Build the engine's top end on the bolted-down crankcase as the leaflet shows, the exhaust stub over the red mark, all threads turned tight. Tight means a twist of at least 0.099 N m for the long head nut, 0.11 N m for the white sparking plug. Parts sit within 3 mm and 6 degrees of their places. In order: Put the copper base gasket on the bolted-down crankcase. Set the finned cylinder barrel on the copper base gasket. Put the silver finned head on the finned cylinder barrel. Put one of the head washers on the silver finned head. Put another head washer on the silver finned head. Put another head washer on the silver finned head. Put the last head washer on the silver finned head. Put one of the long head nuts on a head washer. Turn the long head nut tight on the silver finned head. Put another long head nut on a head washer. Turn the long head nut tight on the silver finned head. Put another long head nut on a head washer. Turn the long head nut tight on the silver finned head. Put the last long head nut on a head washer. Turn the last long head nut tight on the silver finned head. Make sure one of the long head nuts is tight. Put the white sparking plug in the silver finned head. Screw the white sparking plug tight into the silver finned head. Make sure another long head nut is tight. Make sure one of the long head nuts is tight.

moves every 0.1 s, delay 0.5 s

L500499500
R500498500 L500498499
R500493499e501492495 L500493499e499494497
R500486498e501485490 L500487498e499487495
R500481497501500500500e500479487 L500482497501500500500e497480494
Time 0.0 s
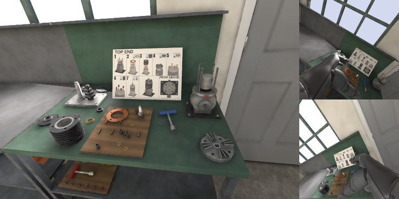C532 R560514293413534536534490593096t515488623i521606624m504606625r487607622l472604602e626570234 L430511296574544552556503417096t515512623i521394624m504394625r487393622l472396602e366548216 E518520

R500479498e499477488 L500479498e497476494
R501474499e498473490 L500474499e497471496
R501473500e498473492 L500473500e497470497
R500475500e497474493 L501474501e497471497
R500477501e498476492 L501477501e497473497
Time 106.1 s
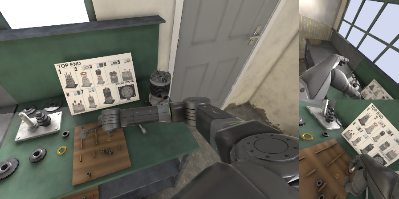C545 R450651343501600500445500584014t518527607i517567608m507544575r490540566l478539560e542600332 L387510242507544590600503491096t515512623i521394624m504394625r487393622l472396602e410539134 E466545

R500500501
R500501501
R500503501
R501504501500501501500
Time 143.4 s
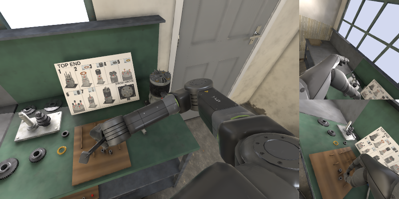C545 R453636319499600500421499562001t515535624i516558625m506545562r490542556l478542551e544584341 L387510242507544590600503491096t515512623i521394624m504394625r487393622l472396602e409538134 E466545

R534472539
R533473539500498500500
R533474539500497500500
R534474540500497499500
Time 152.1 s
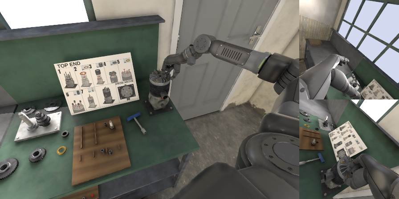C545 R525604394490599506411488545009t515530624i515564625m506544574r490540566l479539559e601557324 L387510242507543590600503491096t515512623i521394624m504394625r487393622l472396602e409538135 E466545

R509503479t507504500
R519503499t505504499
R519502518t501501500
R504499525
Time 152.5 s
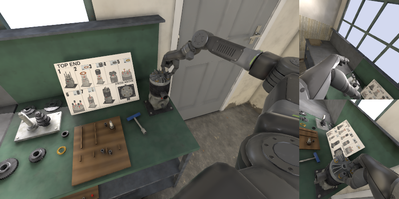C546 R522603400490599505411488544009t514530625i515564625m506544574r490540566l479539559e596558327 L387510242507544590600503491096t515512623i521394624m504394625r487393622l472396602e409538134 E466545

R490497523
R479496502
R480497482
R495500475
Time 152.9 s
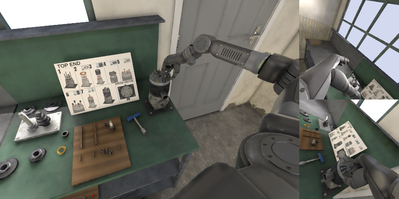C545 R525604395490599506411488545009t515530624i515564625m506544574r490540566l479539559e601557324 L387510242507543590600503491096t515512623i521394624m504394625r487393622l472396602e409538135 E466545

R509503479
R518504498t505504499
R518502518t501501499
R504499525e489500510
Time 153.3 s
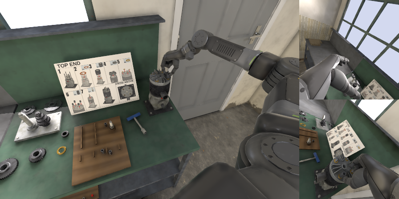C546 R522603400489599505411488544010t514529625i515564625m506544574r490540566l479539559e596558327 L387510242507544590600503491096t515512623i521394624m504394625r487393622l472396602e409538134 E466545

R491497523
R479496503
R480498483
R495500475
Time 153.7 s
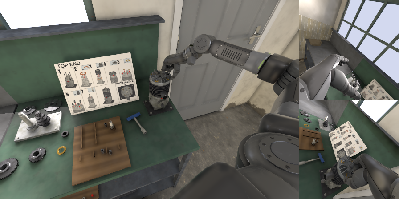C545 R525604394490599506411488545009t515530625i515564625m506544574r490540566l479539559e601557324 L387510242507543590600503491096t515512623i521394624m504394625r487393622l472396602e409538135 E466545

R509503478t507504500
R518503498
R518502518t501501500
R504500525
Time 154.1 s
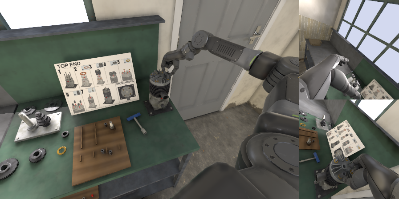C545 R523604401489599505411488544009t515530624i515564625m506544574r490540566l479539559e596558328 L387510242507544590600503491096t515512623i521394624m504394625r487393622l472396602e409539134 E466545

R491497523t499500500
R479496503
R480497483
R495500475
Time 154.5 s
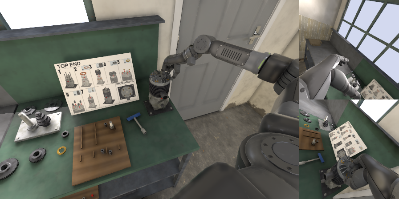C545 R525604395490599506411488545009t516530624i515564625m506544574r490540566l479539559e601557324 L387510242507543590600504491096t515512623i521394624m504394625r487393622l472396602e409539135 E466545

R509503478t507503500
R518503498t506504500
R518502518t501501500
R504500525
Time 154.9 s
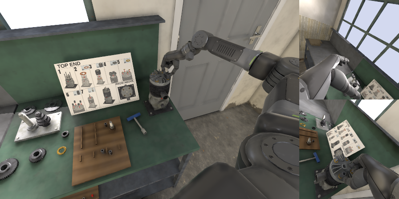C545 R522604400489599505411488544009t514530624i515564625m506544574r490540566l479539559e596558327 L387510242507544590600503491096t515512623i521394624m504394625r487393622l472396602e409539134 E466545

R491497523
R479496503
R480497482
R494500475
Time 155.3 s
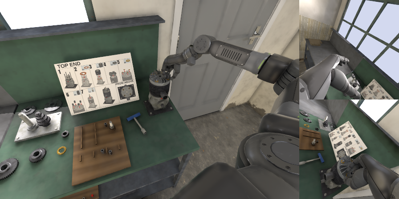C545 R525604395490599506411488545009t516530624i515564625m506544574r490540566l479539559e601557324 L387510242507543590600503491096t515512623i521394624m504394625r487393622l472396602e409539135 E466545

R508503478t507503500
R513503488t505504500
Rt501501500
hold
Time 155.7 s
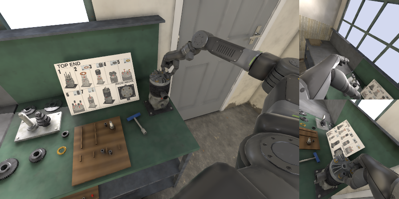C545 R523604401489599505411488544009t515530624i515564625m506544574r490540566l479539559e596559328 L387510242507544590600503491096t515512623i521394624m504394625r487393622l472396602e409539134 E466545

Rt499500500
hold
R503501505
R510502517
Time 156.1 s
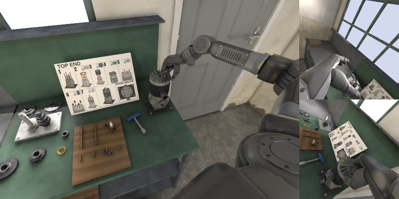C545 R524604393489599506411488545009t516530624i515564625m506544574r490540566l479539559e601557323 L387510242507543590600503491096t515512623i521394624m504394625r487393622l472396602e409539134 E466545

R509501525e490501510
R497497526
R484495513i499496499
R478496492
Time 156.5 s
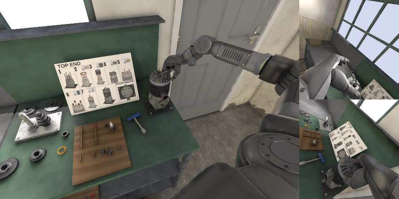C545 R524604393489599506411488545009t515530624i516563625m506544574r490540566l479539559e602557323 L387510242507544590600503491096t515512623i521394624m504394625r487393622l472396602e409539134 E466545

R486499478
R502502476
R514503488t506505499
R521502509
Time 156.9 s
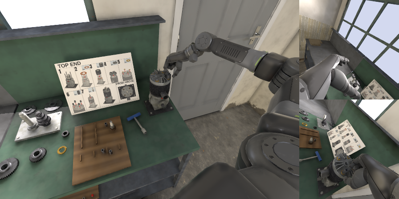C545 R526604400489599505411488544009t515530624i515564625m506544574r490540566l479539559e598557327 L387510242507543590600503491096t515512623i521394624m504394625r487393622l472396602e409538135 E466545

R513501523t500501500
R497498526i500498500
R484497513t499499500i500495499
R478497492i500499500
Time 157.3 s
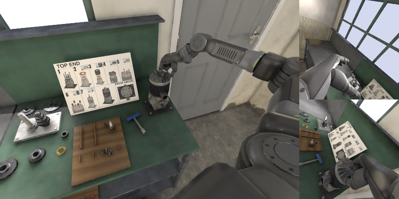C545 R521604394490599505411488544011t514528625i515564625m506544574r490540566l479539559e599557325 L387510242507544590600503491096t515512623i521394624m504394625r487393622l472396602e409538134 E466545

R486498477
R502501476t504502500
R514503487t507505500
R520503509t502502500
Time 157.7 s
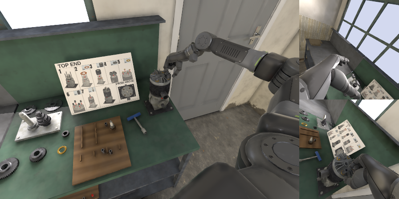C545 R526604400490599505411488544009t515530624i515565626m506544574r490540566l479539559e598558327 L387510242507543590600503491096t515512623i521394624m504394625r487393622l472396602e409538135 E466545

R513502523
R497498526
R484496513i500495499e486499513
R478496492
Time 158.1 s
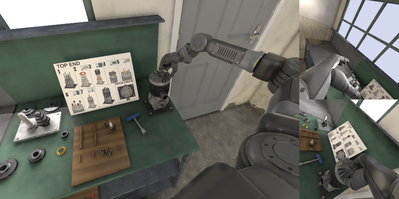C545 R521604394490599506411488544011t513528624i515564626m506544574r490540566l479539559e599557325 L387510242507544590600504491096t515512623i521394624m504394625r487393622l472396602e409538134 E466545

R486499478i500499500
R502502476
R514503487t506505500i500501500
R520503509t502502500
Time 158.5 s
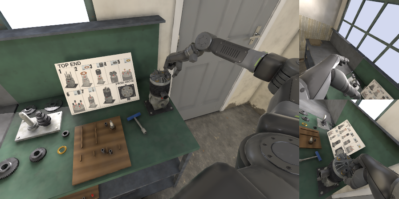C545 R526604400489599505411488544009t515530624i515564626m506544574r490540566l479539559e598558327 L387510242507543590600503491096t515512623i521394624m504394625r487393622l472396602e409538135 E466545

R513502523t500501500
R497499525
R484497513t499500500i499495499
R478496492
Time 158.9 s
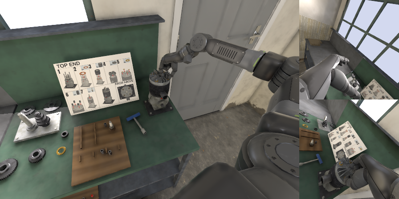C545 R521604394490599506411488544010t514528625i515563626m506544574r490540566l479539559e599557325 L387510242507544590600504491096t515512623i521394624m504394625r487393622l472396602e409538134 E466545

R486498478
R502501476t504502500i500501500
R514503487t507505499i500501500
R520503509t502502499
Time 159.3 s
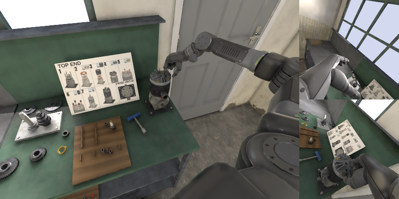C545 R526604400489599505411488544009t515530625i516565626m506544574r490540566l479539559e598557327 L387510242507543590600503491096t515512623i521394624m504394625r487393622l472396602e409538135 E466545

R513502523
R497498526t499500500i499498500
R485496514i499495499
R478497492
